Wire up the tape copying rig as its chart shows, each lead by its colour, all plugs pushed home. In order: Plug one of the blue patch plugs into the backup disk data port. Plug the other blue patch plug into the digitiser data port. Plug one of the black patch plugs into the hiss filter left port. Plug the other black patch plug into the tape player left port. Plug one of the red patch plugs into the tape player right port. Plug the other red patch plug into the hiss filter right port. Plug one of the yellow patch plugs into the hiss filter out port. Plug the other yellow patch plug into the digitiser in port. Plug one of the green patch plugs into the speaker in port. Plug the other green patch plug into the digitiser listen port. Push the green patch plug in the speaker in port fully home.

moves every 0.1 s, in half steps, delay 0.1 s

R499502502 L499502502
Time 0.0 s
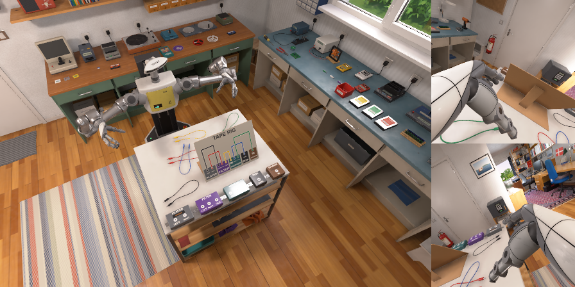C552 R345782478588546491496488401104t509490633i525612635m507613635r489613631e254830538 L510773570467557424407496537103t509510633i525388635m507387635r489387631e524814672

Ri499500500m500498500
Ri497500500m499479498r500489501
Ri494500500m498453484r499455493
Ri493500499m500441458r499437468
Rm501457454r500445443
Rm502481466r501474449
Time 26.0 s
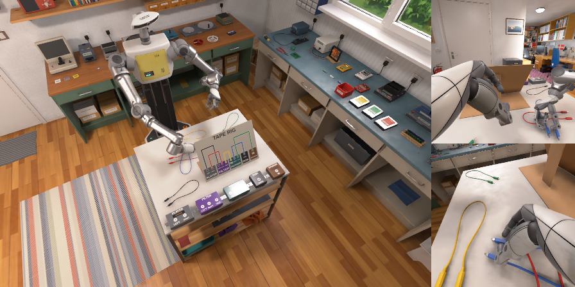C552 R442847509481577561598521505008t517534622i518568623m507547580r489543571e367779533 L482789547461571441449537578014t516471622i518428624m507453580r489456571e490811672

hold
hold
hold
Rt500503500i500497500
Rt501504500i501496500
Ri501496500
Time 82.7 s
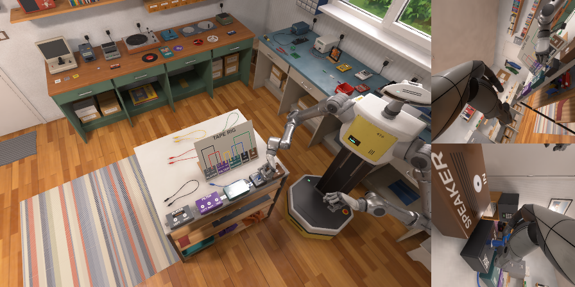C552 R570831440432561460543488410014t516530622i518572624m506547580r489544571e644817551 L642799374424565493559565452014t516471622i518428624m507453580r489456571e777801342

R523382511483524457500e490510476 L515442435544500479500
R506388500480524451500e462506464 L515462435544484477500
R497398495479518450500e443498463 L514476439542474479500
R496414491481512447500 L515486443541468482500
R495430489483506447500 L515492443539464484500
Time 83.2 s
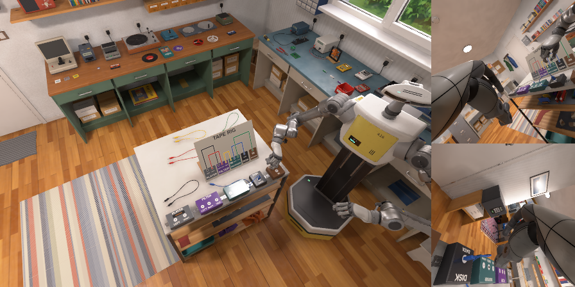C552 R575805441453578459516462409014t516530622i518572624m507547580r489544571e635817544 L646789358436575516573566483014t516471622i518428624m507453580r489456571e782786333

R493446487482504445500 L515496443537462484500
R492462484484504444500 L515498445536460487500
R494474483486508446500 L516500447537460491500
R496480483487514450500 L516500447537460493500
R498482484488524451500e501520456 L516502447535460493500
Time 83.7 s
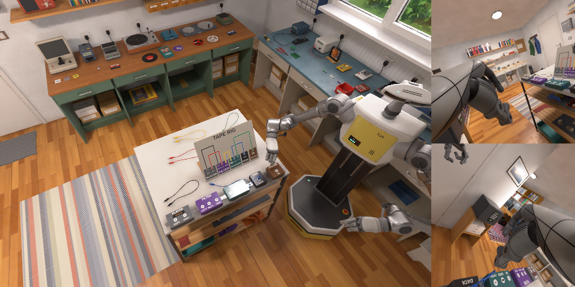C552 R575795437488586450491449414014t516530622i518572624m507547580r489544571e626814539 L649787345439576522579556526014t516471622i518428624m507453580r489456571e783794339

R499482486486532454500 L516502447536458495500
R499484488487536458500 L515502453532460496500
R501486487488540462500 L514502464526468498500
R501486489487542464500 L509502477516480500500
R501486489485542465500 L505502488506490500500
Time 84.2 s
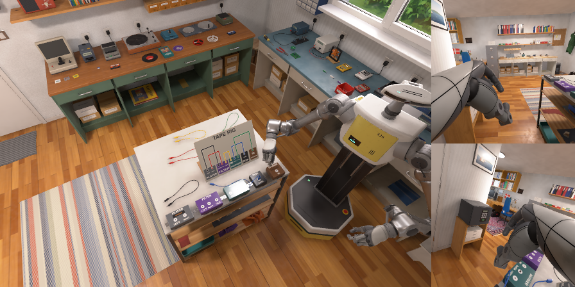C552 R575791433507580441448452429014t516530622i518572624m507547580r489544571e629821528 L653788333434571524565539565014t516471622i518428624m507453580r489456571e780805347

R504488491486540468500e542534430
R504492493488532478500
R503494495493522487500
R502496500497510495500 L501498504
hold
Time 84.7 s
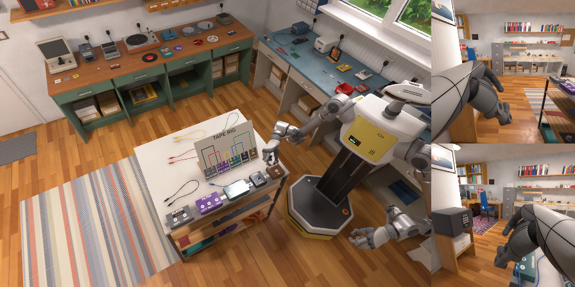C552 R575788430506571429419462456014t516530622i518572624m507547580r489544571e639828513 L653788331433570523562537569014t516471622i518428624m507453580r489456571e779806349

R501500504500500500500
hold
B501501499
B503503496
B507507490
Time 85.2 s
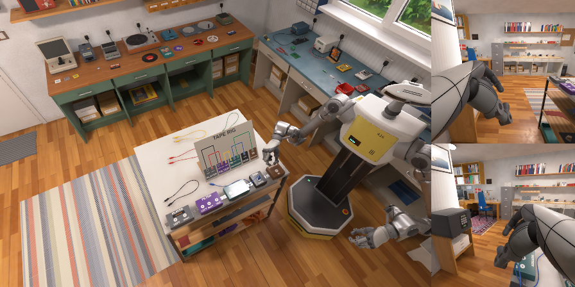C552 R575788430506570429418462456014t516530622i518572624m507547580r489544571e639828513 L653788331433570523563537569014t516471622i518428624m507453580r489456571e779806348

B511512484
B516517479
B520520474
B524524468
B527528462
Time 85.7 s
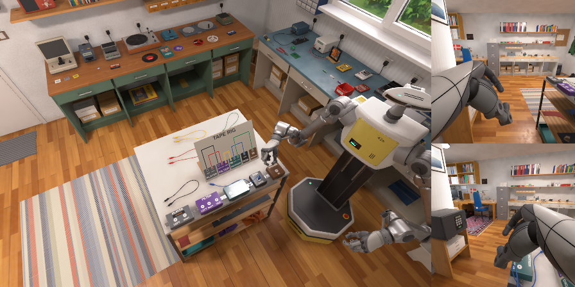C552 R572788430501570429416462461014t516530622i518572624m507547580r489544571e640828509 L644788326434570527567537565014t516471622i518428624m507453580r489456571e770806336

B531531457
B535535453
B538538449
B541541445
B544542441
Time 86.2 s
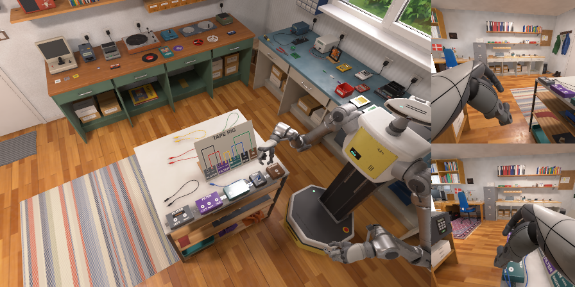C552 R563788431489571430410462477014t516530622i518572624m507547580r489544571e645828495 L616788317440570538577537552014t516471622i518428624m507453580r489456571e738806300

B547545437
B550548434
B551549432
B553550430
B555552428
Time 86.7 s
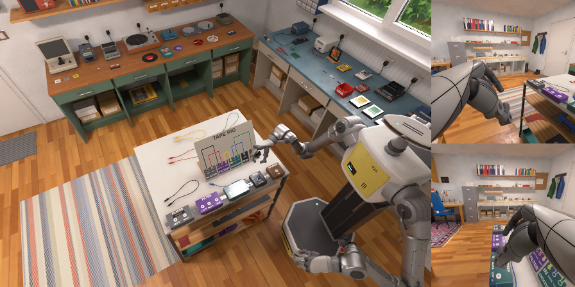C552 R553788435473571435407462498014t516530622i518572624m507547580r489544571e647828478 L577788312451570551587537533014t516471622i518428624m507453580r489456571e691806267

B555553427
B556553426
B556553426
B556553426
B556553426
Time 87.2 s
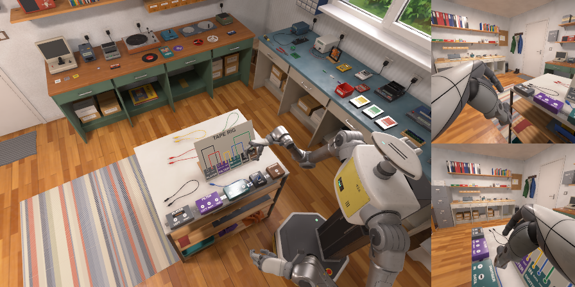C552 R542788442456571444410462522014t516530622i518572624m507547580r489544571e644828459 L533788317466570562593537509014t516471622i518428624m507453580r489456571e631806243

B556552427
B554552428
B552550431
B551549433
B549547435
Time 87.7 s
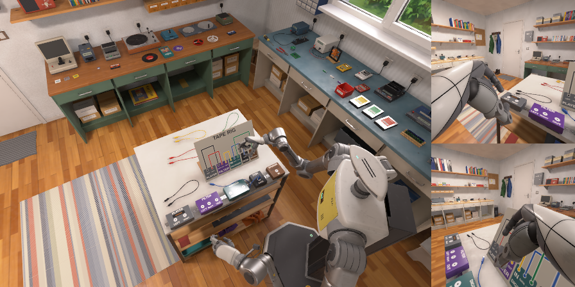C552 R533788452444571457419462545014t516530622i518572624m507547580r489544571e637828442 L492788333483570569592537485014t516471622i518428624m507453580r489456571e570806237

B546544438
B543542442
B541540446
R504498501 B537537450
B534533455
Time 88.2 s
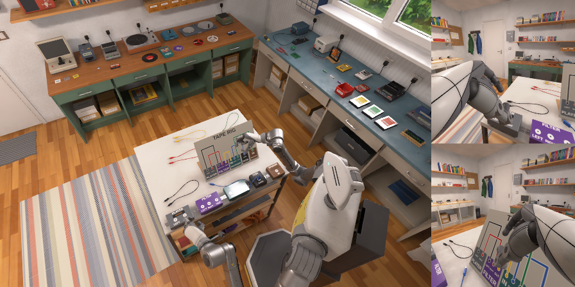C552 R529788462436571470430462561014t516530622i518572624m507547580r489544571e628828430 L463788354498570571586537466014t516471622i518428624m507453580r489456571e520806243

B530530459
B526526464
B522522470
B518519475
B514515480
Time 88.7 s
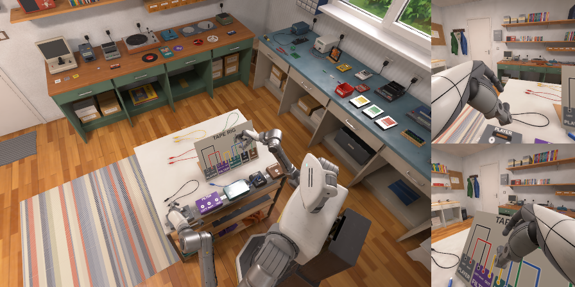C552 R527788468433571478438462569014t516530622i518572624m507547580r489544571e623828425 L449788369507570571581537455014t516471622i518428624m507453580r489456571e496806250

B510510486
B506506492
hold
B500504496
B499509492
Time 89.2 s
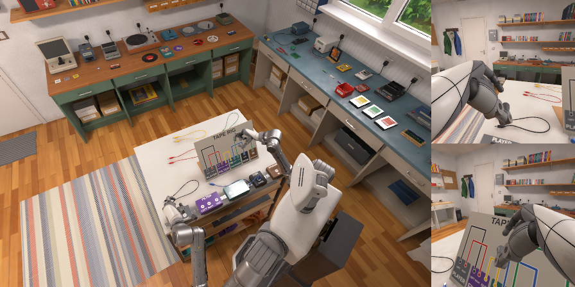C552 R526788470432571481441463572014t516530622i518572624m507547580r489544571e620828423 L444788375510570570579537451014t516471622i518428624m507453580r489456571e485806254

B498515487
B497520483
B497526478
B497531472
B497536468
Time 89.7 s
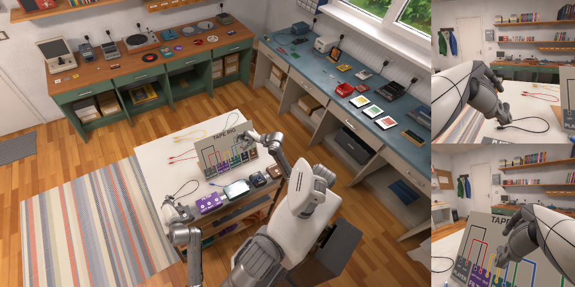C552 R530788466431570485446462575014t516530622i518572624m507547580r489544571e620828411 L442788376514570569576537447014t516471622i518428624m507453580r489456571e473806252

B497541463
B497546459
B497550455
B496554452
B496558448
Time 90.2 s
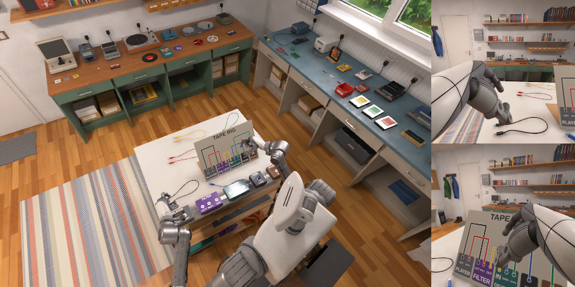C552 R535788455429570495457462582014t516530622i518572624m507547580r489544571e616828387 L435788379524570567568537436014t516471622i518428624m507453580r489456571e447806252

B496562445
B496566441
B496568439
B497571437
B497573435
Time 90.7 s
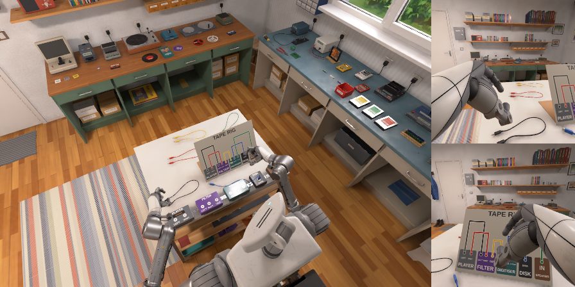C552 R540788440430570509473462589014t516530622i518572624m507547580r489544571e609828361 L428788384536570561555537425014t516471622i518428624m507453580r489456571e419806257

B496575433
B496576433
B496577432
B496578430
B496578430
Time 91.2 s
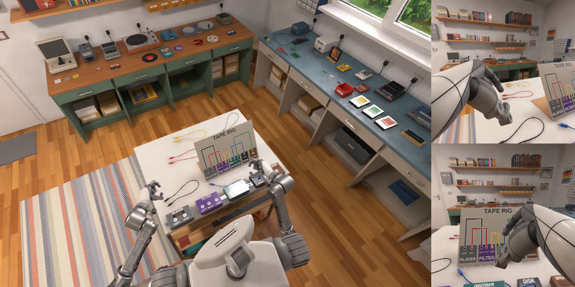C552 R542787418434570527498462593014t516530622i518572624m507547580r489544571e585828321 L419788393551570549533537413014t516471622i518428624m507453580r489456571e373806275

B496578431
B497577431
B497576432
B496575433
B496572436
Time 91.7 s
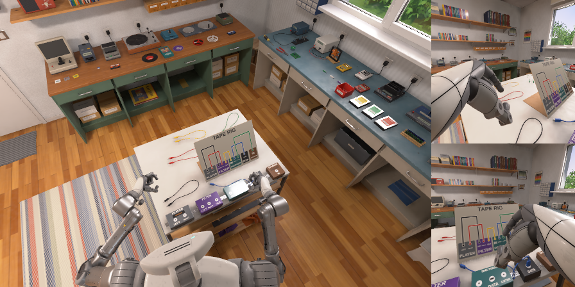C552 R539788398443570542521462590014t516530622i518572624m507547580r489544571e556828293 L413788405562570535510537408014t516471622i518428624m507453580r489456571e340806301

B496570437
B496568439
B496565442
B497562445
B496558448
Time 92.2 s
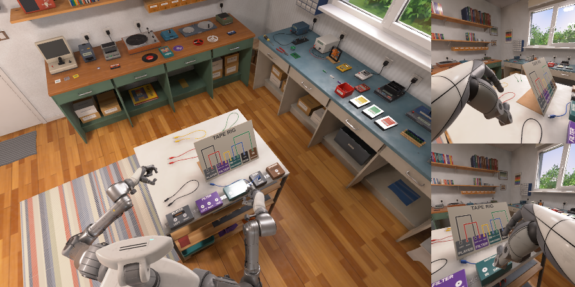C552 R532788382453571553538462584014t516530622i518572624m507547580r489544571e532828278 L410788414567570522492537407014t516471622i518428624m507453580r489456571e321806324

B496554451
B496550455
B497546460
B497541464
B497536468
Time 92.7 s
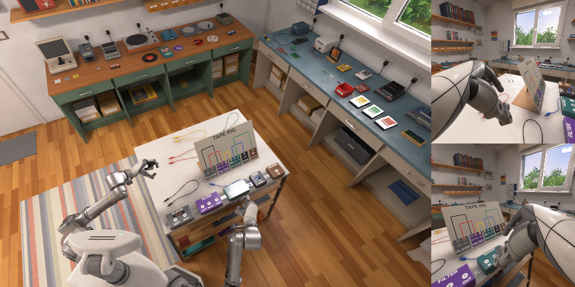C552 R523787370463571561553462576014t516530622i518572624m507547580r489544571e502828267 L409788423570570510475537410014t516471622i518428624m507453580r489456571e304806353

B498530473
B498525477
B498520482
B498515487
B499509492
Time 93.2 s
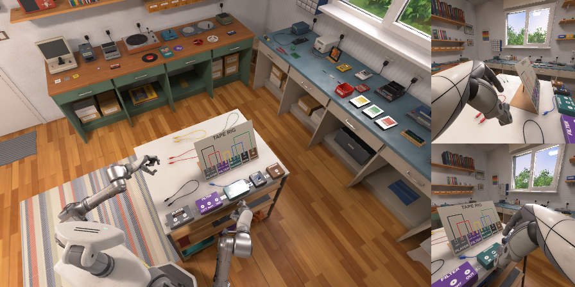C552 R519788365469571563559462571014t516530622i518572624m507547580r489544571e490828264 L410788427571570503467537413014t516471622i518428624m507453580r489456571e299806365

hold
hold
R502502500
R494514518499496502500t500503500i500496500
R485530541495490503500i500497499
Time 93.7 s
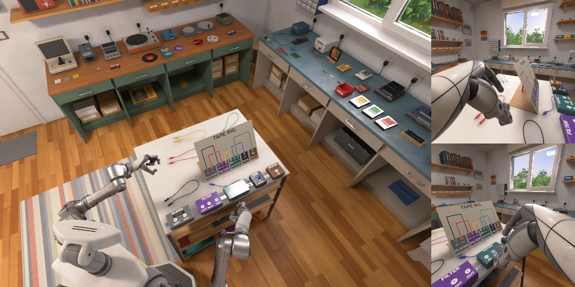C552 R519788364469571564560463571014t516530622i518572624m507547580r489544571e489828264 L411788428571570503467537413014t516471622i518428624m507453580r489456571e299806366

R479546573489482507500t501510498i502489496m500500498r500500498
R475556597486478510500t500501500i500498500m500500501r501500500
R472554610484474510500t500505499i500495499m501500500r500500499
R471548614482474509500t500497501i499503502m500500502r500500501
R468540617481474507500e530462602
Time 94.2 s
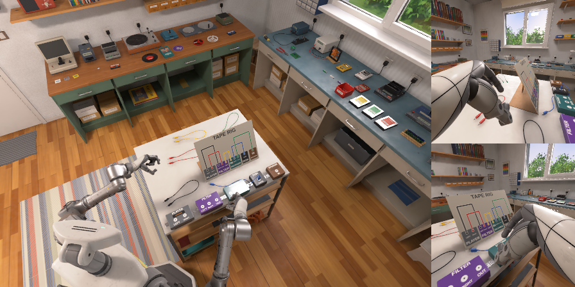C552 R512801387453574548548476584004t517536621i519565622m507547580r489544571e495823280 L410788428571570503467537413014t516471622i518428624m507453580r489456571e299806366

R466538618481474505500e523456608
R467546615483476504500
R469558609482478502500
R472576596484482502500
R478588578487484499500
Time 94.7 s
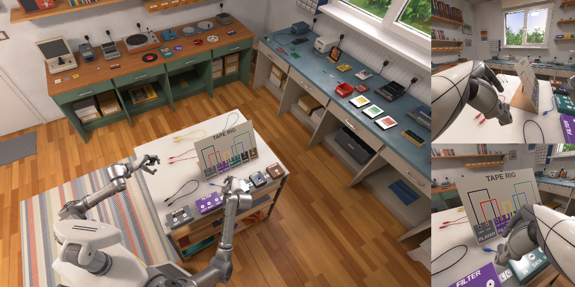C552 R503815416441578522528494596007t517534622i518567623m507547581r489544571e499811305 L410788428571570503467537413014t516471622i518428624m507453580r489456571e299806366

R483596556492490500500
R489590538496494499500e492482533
R493568520498498499500e502486516
R498540509e508490508
R500518502
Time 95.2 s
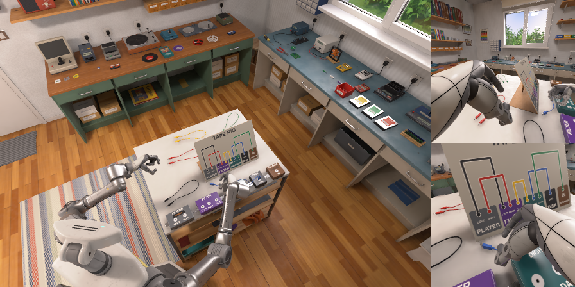C552 R500836427439578512520500598008t517534622i518567623m507547581r489544571e499807313 L410788428571570503467537413014t516471622i518428624m507453580r489456571e299806365

hold
hold
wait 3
R501498496
hold
hold
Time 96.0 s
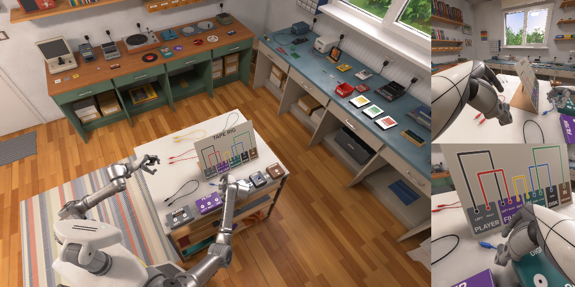C552 R500838427439579513520500598008t517534622i518567623m507547581r489544571e499807313 L410788428571570503467537413014t516471622i518428624m507453580r489456571e299806365

hold
R484506502500498500500
R465514507
R451522510e491502504
R451526508e494502501
R464528505e493502504
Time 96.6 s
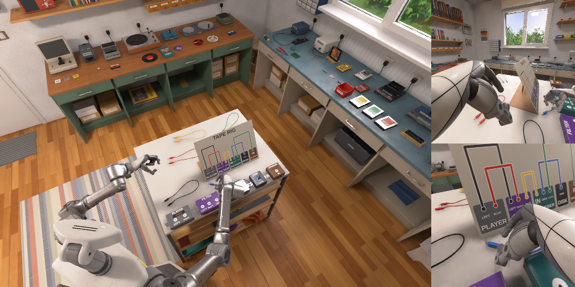C552 R491842430440579512519500598008t517534622i518567623m507547581r489544571e497808313 L410788428571570503467537413014t516471622i518428624m507453580r489456571e299806365

R476528502500500500500e497500505
R489524499e507496502
R499518496e509494502
R501512498e505494503
R501506498
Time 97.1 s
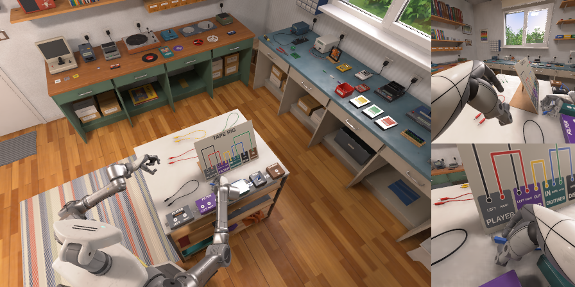C552 R488848430440579512519500598008t517534622i518567623m507547581r489544571e497808313 L410788428571570503467537413014t516471622i518428624m507453580r489456571e299806365

R500502498
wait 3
Rt500503500i500497500
Rt500504500i500496500
Rt501504500i501495500
Rt501504500i501495500
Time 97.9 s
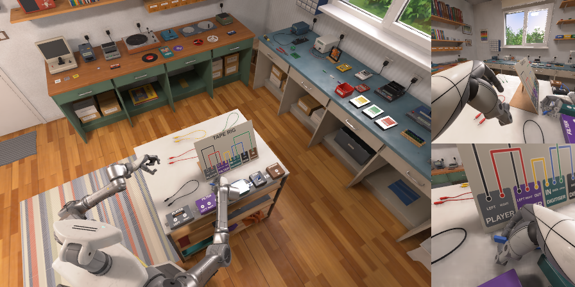C552 R488849430440579512519500598005t517535622i518566624m507547581r489544571e497808313 L410788428571570503467537413014t516471622i518428624m507453580r489456571e299806365

Rt501504500i501495500
Rt501504500i500495500
Rt500499500i499500500
Rt500504498i500495497m500500499r500500499
Rt501510496i502490494m500500496r500500497
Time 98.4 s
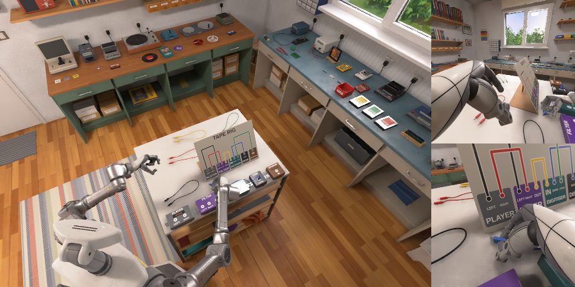C552 R488849430440579512519500598000t518539622i519561624m507547580r489544571e497808313 L410788428571570503467537413014t516471622i518428624m507453580r489456571e299806365

Rt501514494i503486492
R501496496t501513495m500500496r500500497
R501494496t501513495m500500497r500500497
R501488498t501513496i501488494m500500497r500500497
R500480498t501513496m500500497r500500497
